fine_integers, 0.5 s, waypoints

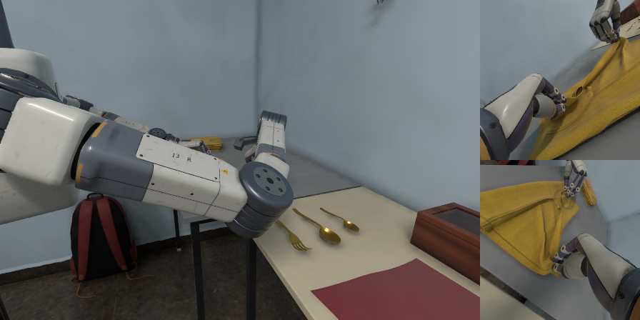R 630 -47 831, 20 -6 -98, 14 99 -3, 0, tips 18 39 126, 25 53 126, 9 52 128, -13 47 122, -28 49 109. L 599 249 819, 49 -30 -82, -70 43 -57, 0, tips 15 -39 125, 23 -51 126, 4 -51 126, -13 -47 122, -27 -49 109. Camera 117 -618 1142, 58 76 -31, 79 -61 0
63015,-4700,83118,2062,29306,-700,0,1784,3858,12554,2451,5271,12601,901,5227,12772,-1266,4699,12205,-2753,4890,10921,59867,24948,81908,-13446,23961,-7564,0,1456,-3921,12528,2281,-5077,12584,427,-5074,12556,-1281,-4658,12186,-2717,-4866,10946

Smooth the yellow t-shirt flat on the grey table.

61443,-4230,83896,2560,28020,-890,0,1892,7281,10863,1945,3527,11758,524,3859,12093,-1265,4734,12203,-2772,4910,10918,59862,24981,81910,-13426,23966,-7557,0,1860,-7261,10960,1851,-3128,11695,482,-4198,12084,-1280,-4652,12185,-2711,-4862,10946
